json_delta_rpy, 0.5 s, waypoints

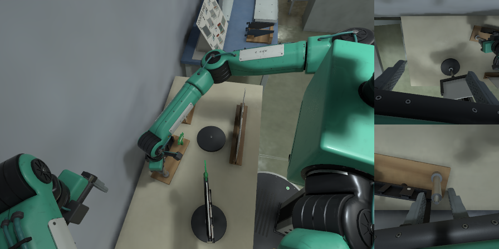R 571 158 134, 0 0 -100, -36 93 0, 40. L 544 424 515, 0 0 -100, 0 -100 0, 110. Base. Camera 273 397 996, 27 -46 -84, -91 -40 -8

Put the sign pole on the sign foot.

{"right": {"position": {"x": 0.0, "y": 0.1, "z": -32.9}, "rotation": {"roll": -0.1, "pitch": -0.4, "yaw": -0.1}, "grip": 0.34}, "left": {"position": {"x": -0.1, "y": -0.4, "z": 0.1}}, "base": {"forward": 0.1, "left": 0.1, "turn_left": 0.0}}
